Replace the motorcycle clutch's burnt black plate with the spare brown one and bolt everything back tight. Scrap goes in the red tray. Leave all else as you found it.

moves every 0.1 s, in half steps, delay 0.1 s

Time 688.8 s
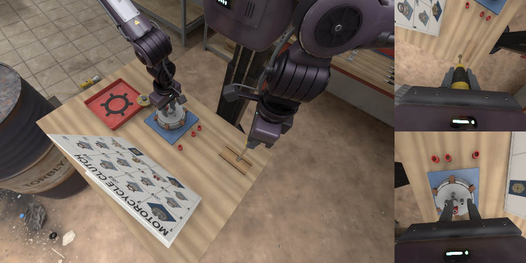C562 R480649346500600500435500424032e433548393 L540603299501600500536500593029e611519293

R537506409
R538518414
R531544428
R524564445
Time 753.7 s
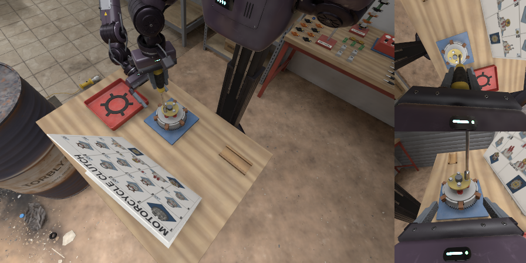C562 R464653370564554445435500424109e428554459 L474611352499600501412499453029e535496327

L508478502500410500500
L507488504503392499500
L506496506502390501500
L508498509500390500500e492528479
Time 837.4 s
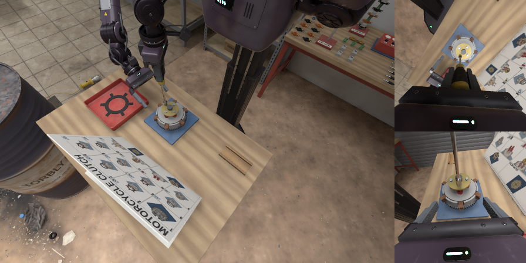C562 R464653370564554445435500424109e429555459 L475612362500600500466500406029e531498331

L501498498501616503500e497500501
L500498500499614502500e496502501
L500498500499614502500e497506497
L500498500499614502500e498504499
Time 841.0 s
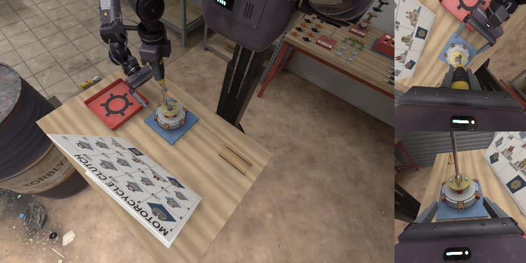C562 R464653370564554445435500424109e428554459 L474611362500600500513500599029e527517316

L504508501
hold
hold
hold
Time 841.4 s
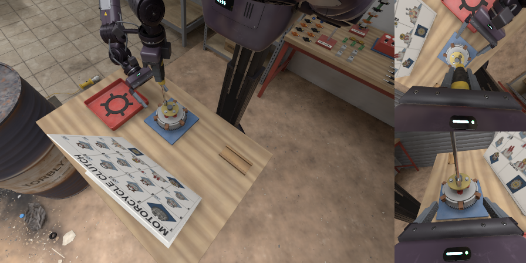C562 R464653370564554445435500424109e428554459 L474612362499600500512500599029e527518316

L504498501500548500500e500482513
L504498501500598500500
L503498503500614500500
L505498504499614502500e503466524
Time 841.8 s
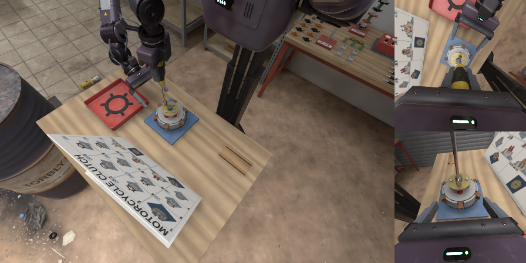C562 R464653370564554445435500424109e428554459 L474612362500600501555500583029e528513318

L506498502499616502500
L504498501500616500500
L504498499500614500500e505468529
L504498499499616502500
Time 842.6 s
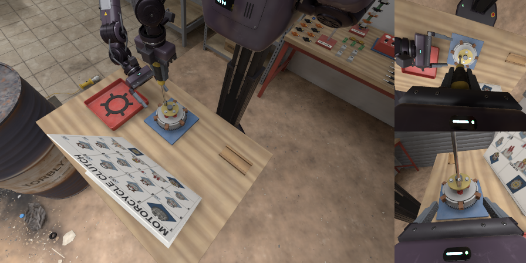C562 R464653370564554445435500424109e428554459 L474613362500600501579500438029e530500328

L503498499499616502500e500496506
L503498499499616502500e499504497
L501498498501616503500e500502500
L501498498501616503500e500500500
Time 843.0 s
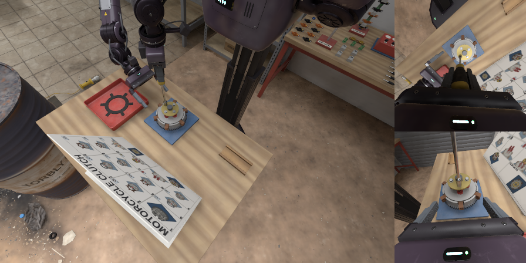C562 R464653370564554445435500424109e428554459 L475613362501600500502500400029e530498331

L502498501499614502500e499504497
L502498501499616502500e499504497
L502498501499616502500e499502497
L500498500502616501500e499502497
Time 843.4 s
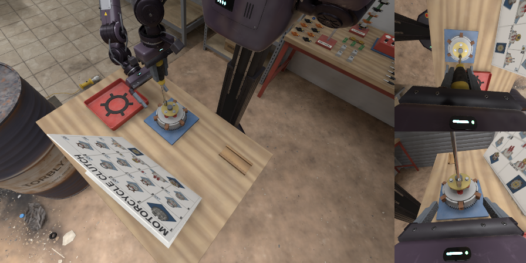C562 R464653370564554445435500424109e429555459 L474613362500600499424500434029e530498332

L500498500502616501500e498502499
L502498501502616501500e499502497
L502498501499616502500e497506495
L501496503499606502500
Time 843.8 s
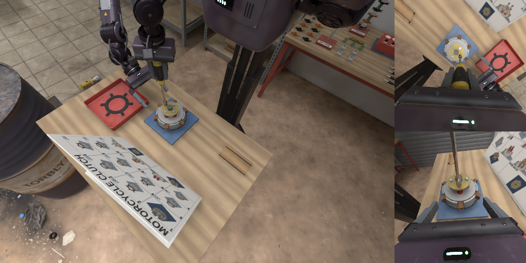C562 R464653370564554445435500424109e428554459 L474613361500600500401500517029e530498331

L502490501500558500500
L504482501500502500500
L504486501501446503500
L505494497502404501500
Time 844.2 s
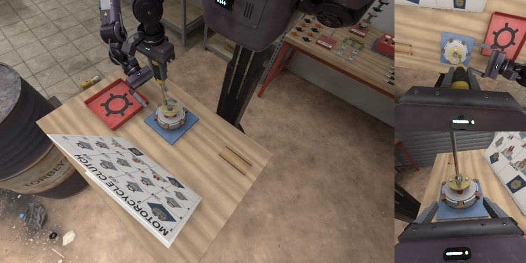C562 R464653370564554445435500424109e428555459 L474610362500600499415500552029e531498331

L507498498502388501500
L504500499500386500500
L506500502500386500500
L505498504500386500500
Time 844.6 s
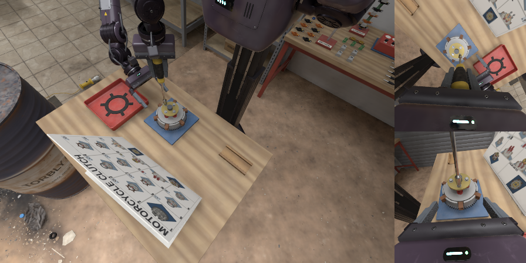C562 R464653370564554445435500424109e428555459 L474611361500600500404500471029e530505323

L503498503500386500500
L504498501500386500500
L504498501502386501500
L504500501502386501500e494526486
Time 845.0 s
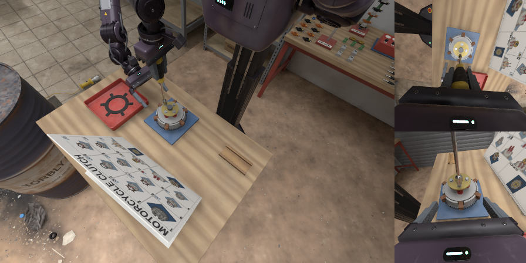C562 R464653370564554445435500424109e429555459 L474610362500600500460500408029e529512317

L504500501500386500500
L503498503500386500500
L503498503500386500500e493520496
L504498501500386500500e497504501
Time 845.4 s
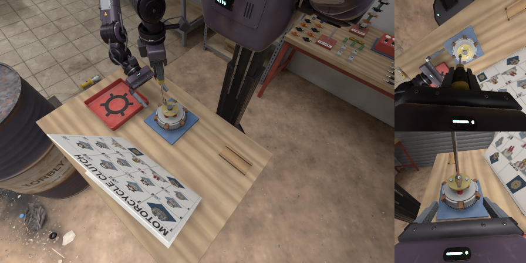C562 R464653370564554445435500424109e428554459 L474611362500600501535501406029e528517315

L504498501500386500500e498496506
L502498501500386500500e497502503
L502498501500386500500e497502503
L502500501500386500500e496506501
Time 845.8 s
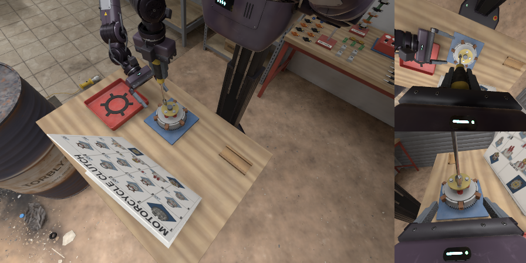C562 R464653370564554445435500424109e429555459 L474611362499600500594501466029e528517315

L502498501500386500500e497498503
L502498501502386501500e499496504
L503498499502384501500e499498504
L504498499500384500500e497504501
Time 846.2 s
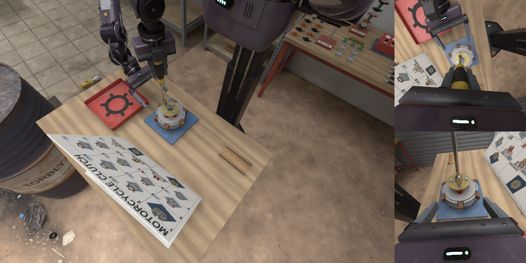C562 R464653370564554445435500424109e428554459 L474611362499600500587501550029e527517316

L503498499500386500500e497502503
L503500499500394500500
L503502499500434500500
L504504499
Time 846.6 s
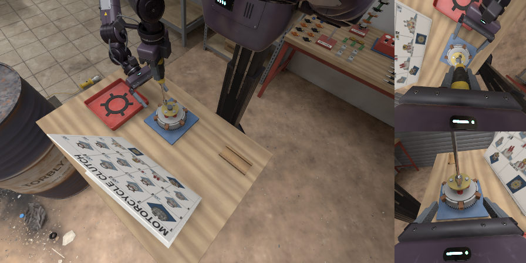C562 R464653370564554445435500424109e429555459 L474611362500600500514500599029e527519315

L504504501502496501500
L504506501
hold
hold
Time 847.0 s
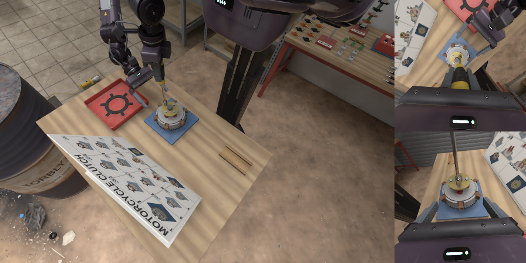C562 R464653370564554445435500424109e429555459 L474612362499600500509500600029e527520314

hold
L504498501500548500500e501482511
L504498501500594500500
L506498502499610502500
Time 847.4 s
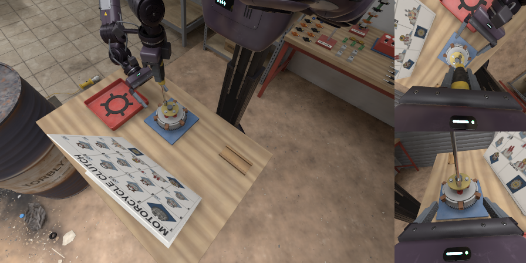C562 R464653370564554445435500424109e429555459 L474613362500600500534500594029e527517316

L506498502499610502500e502468520
L504498501500612500500
L504498501500612500500
L504498501499610502500e504468528
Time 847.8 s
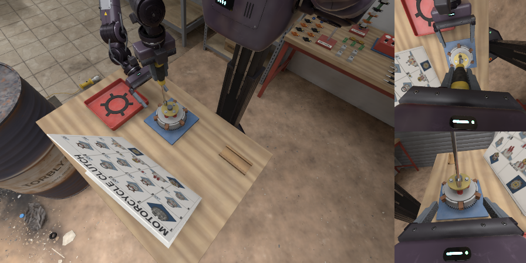C562 R464653370564554445435500424109e428554459 L474613362500600501588500547029e528512319

L504498501499610502500
L504498501499610502500
L504498501499612504500
L504498499499612504500e506468533
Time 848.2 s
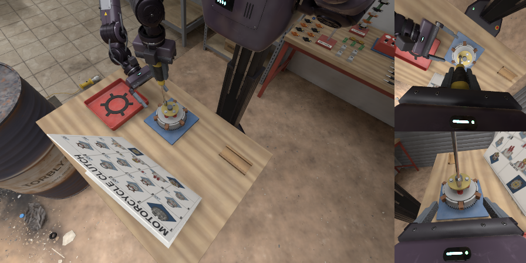C562 R464653370564554445435500424109e428555459 L474613362500600501590500456029e529504325

L503498499499610502500
L501498498499610502500
L503498499499612502500e501488517
L503498499499612502500e499500502
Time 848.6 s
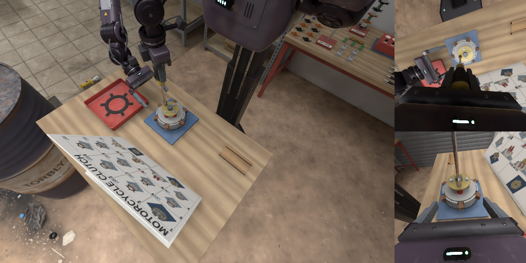C562 R464653370564554445435500424109e428555459 L474613362501600500526500403029e530498332

L503498499501612503500e499502497
L501498498501612503500e499504496
L502498501501610503500e498502499
L502498501499610502500e498502499
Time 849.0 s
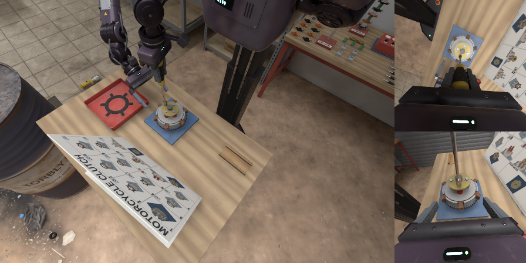C562 R464653370564554445435500424109e428555459 L474613362501600500453500412029e530498331

L502496501499604502500e496508492
L502488501501558503500
L502482501502502501500
L502486501501446503500
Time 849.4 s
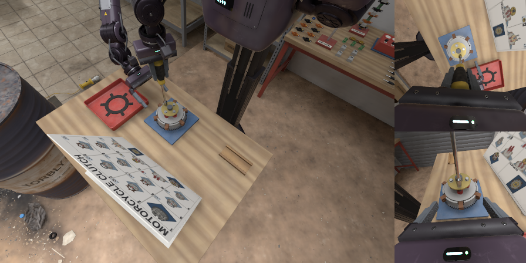C562 R464653370564554445435500424109e428554459 L474612362500600500409500459029e531498330

L504494501502408501500
L506500502500394500500
L504500499500390500500
L504498501500390500500
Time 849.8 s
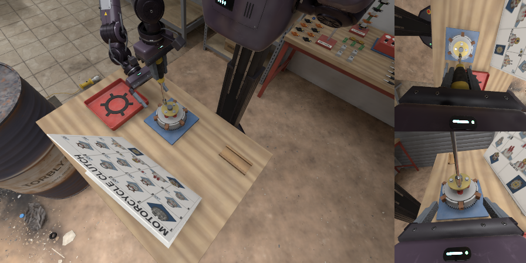C562 R464653370564554445435500424109e428554459 L474611362500600500455500411029e530504323

L503498503500390500500
L503500503500390500500
L504500501500392500500
L504498501500390500500e494524487
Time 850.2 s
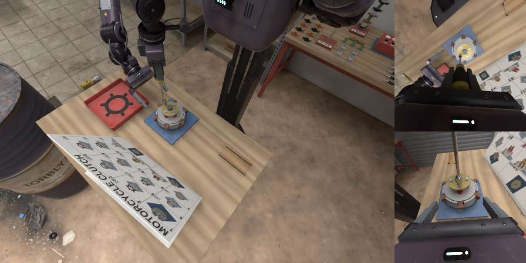C562 R464653370564554445435500424109e428554459 L474611362500600500536500407029e528512318

L504498501502390501500e496516494
L502498501500390500500
L502498501500390500500
L502500501500390500500e495512496
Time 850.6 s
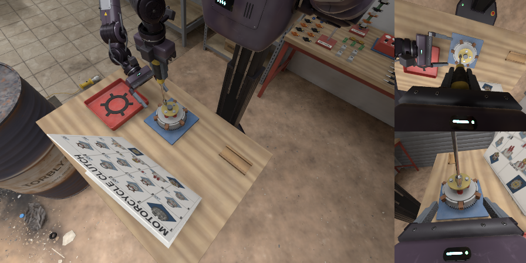C562 R464653370564554445435500424109e428555459 L474611362500600500594500465029e527517315

L502500501500392500500e497502501
L504498501500392500500e499498504
L504498501502390501500e498506499
L503498499500390500500e497502501
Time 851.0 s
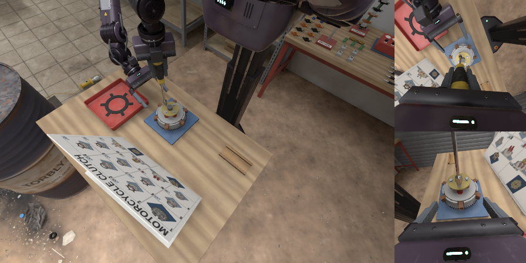C562 R464653370564554445435500424109e429555459 L474611362499600500589501545029e527518315

L503498499500390500500e497500503
L503498499500390500500e498496506
L502500501502398501500
L504502501502436501500e497512497
